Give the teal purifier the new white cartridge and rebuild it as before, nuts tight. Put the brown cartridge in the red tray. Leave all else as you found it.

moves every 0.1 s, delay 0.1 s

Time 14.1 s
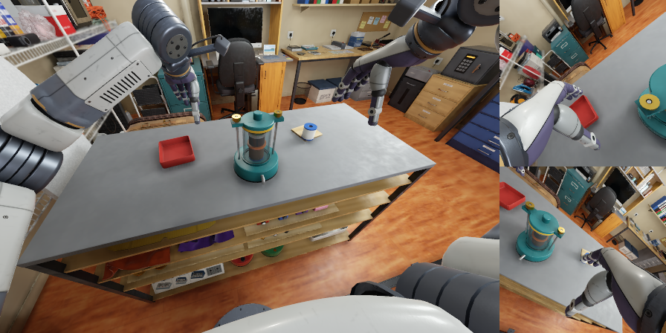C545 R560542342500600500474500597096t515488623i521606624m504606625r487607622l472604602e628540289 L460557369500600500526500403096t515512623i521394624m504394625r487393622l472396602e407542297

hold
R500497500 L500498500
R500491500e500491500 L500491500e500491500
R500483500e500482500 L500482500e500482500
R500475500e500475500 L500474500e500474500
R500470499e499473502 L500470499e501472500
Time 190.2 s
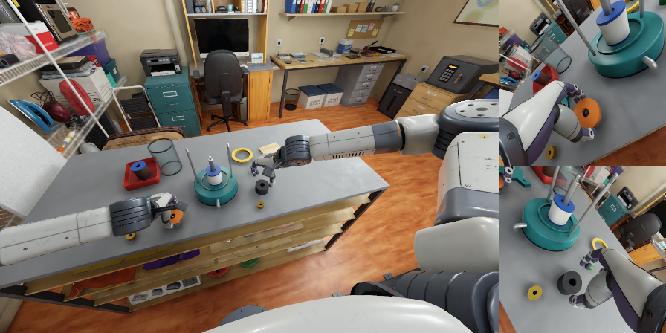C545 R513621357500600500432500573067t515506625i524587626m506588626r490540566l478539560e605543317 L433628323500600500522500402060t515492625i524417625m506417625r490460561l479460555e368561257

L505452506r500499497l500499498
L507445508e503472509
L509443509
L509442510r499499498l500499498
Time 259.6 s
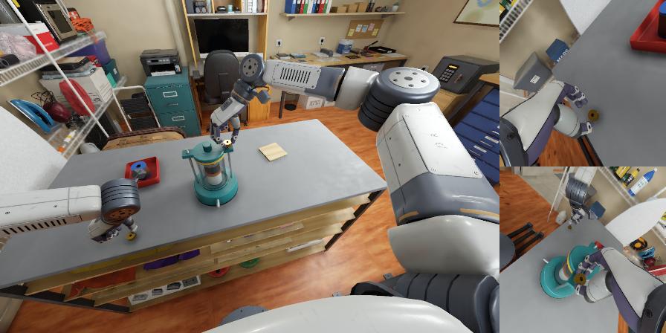C545 R482582363501600500401501485017t514530624i524562625m506563625r491540559l479539554e575531330 L402626308501600499600499500037t515479625i523427625m506427625r490460566l479461560e370543261

R500500499501551501500e516456480
R500500499500547500500e500448479
R500500499500543500500t505525491r499501499l500501499e484441477
R500500499500542500500
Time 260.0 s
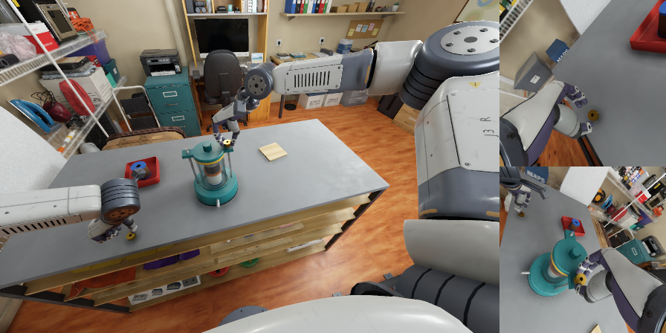C545 R482582363500600500411500546017t514530624i524562625m505563625r490541557l479541552e577513322 L402626308500600499600500500037t515479625i523427625m506427625r490460566l479461560e370543261

R500500499500542500500e459441472
R500500499500542499500r500502499l500501499e456453474
R500500499500545499500e461473485
R500501500500549499500e470496500
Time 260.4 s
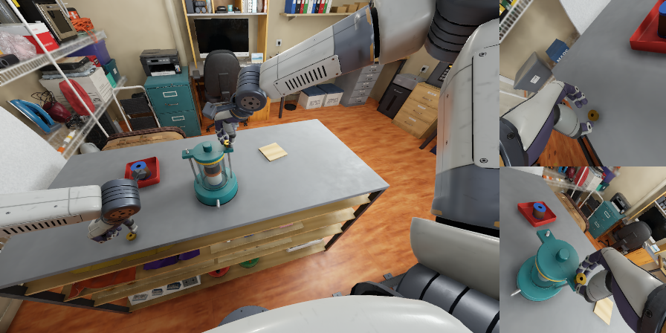C545 R482582363500600499448500585017t514531624i524562626m505564625r490543556l478542551e563496313 L402626308500600499600500500037t515479625i523427625m506427625r490460566l479461560e370543261

R500500500500555499500e473512513
R500500500500558499500e468521519
R499500500500560499500e462525520
R499500500500561499500e461534522
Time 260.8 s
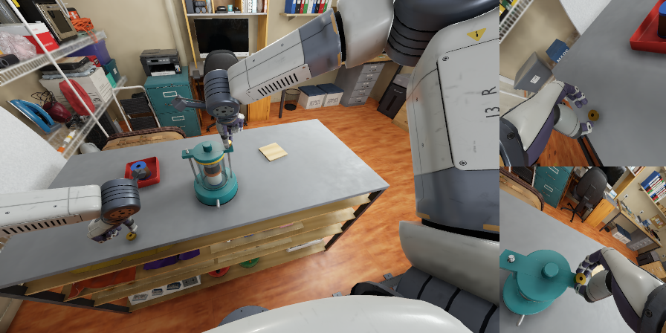C545 R482582363499600500520501598017t515531624i524562626m505563625r490543556l478542551e552502319 L402626308500600499600500500037t515479625i523427625m506427625r490460566l479461560e370543261

R499500500500562499500e459538520
R500501500500563499500t505525490i497485494
R500501500500562499500e453522503
R500500500500561499500e455518498
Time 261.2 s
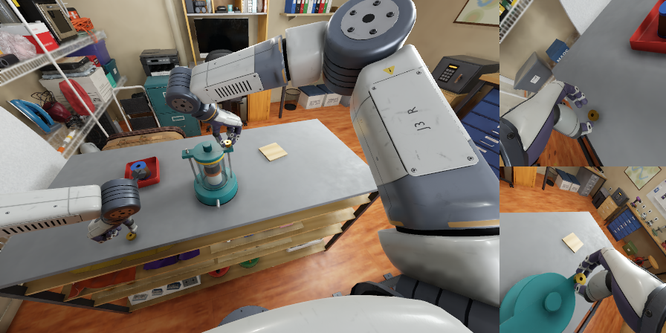C545 R482582363500600500585500553017t515530624i524562625m505563625r490543556l478542551e536513324 L402626308500600499600500500037t515479625i523427625m506427625r490460566l479461560e370543261

R499500500500561500500
R500501500500561500500
R500500500500548500500e475519499
R500500500500528500500
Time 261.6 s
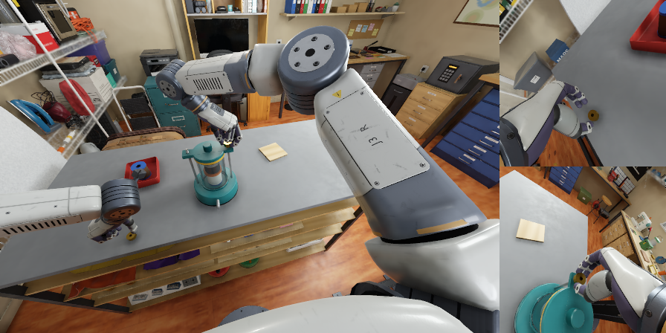C545 R481582363500600500598500479017t516531624i524562625m505563624r490543556l478542551e523522324 L402626308500600499600500500037t515479625i523427625m506427625r490460566l479461560e370543261

hold
Rt502517494i497488496m500492497
Rt502518494
Rt502515495i498490497m500494497
